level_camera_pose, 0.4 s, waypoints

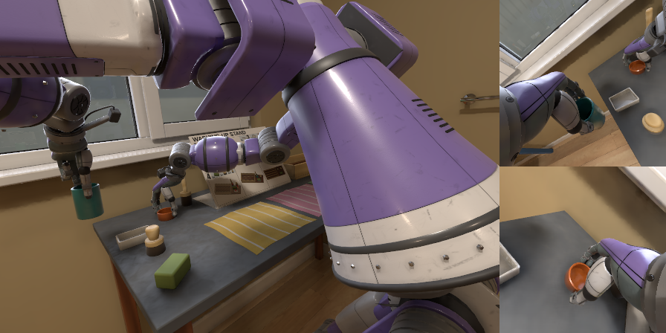R -318 304 792, 0 100 0, -83 0 56, 70, tips 15 4 124, 24 89 125, 6 90 125, -10 40 66. L -389 136 531, 0 100 0, 66 0 -75, 47, tips 14 -13 124, 24 -75 126, 6 -76 124, -10 -43 56. Base. Camera 329, -2 21 98, 100 8 0
R421576448500600500417500556070t500500500i500500500m500500500r500500500 L403534383500600500566500425047t500500500i500500500m500500500r500500500 B500500500

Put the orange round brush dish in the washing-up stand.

R421576448500600500417500556057t500506500i500492500m501492500 L403534383500600500566500425033t503484498i498509498m500507498
